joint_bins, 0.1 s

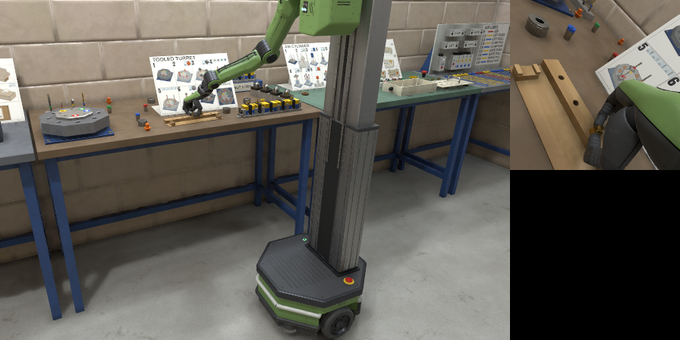R joints -3 36 66 -44 61, 393 -541 875, -3 -7 -100, 59 -80 4, 3, tips 18 33 106, 18 58 108, 7 44 74, -10 40 66. Torso joints 928. Base. Camera 1013 1327 1472, -42 -81 -41, -89 45 3

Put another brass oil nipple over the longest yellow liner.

128 128 128 128 128 0 128 132 125 128 124 125 128 128 128 128 128 128 128 128 128 128
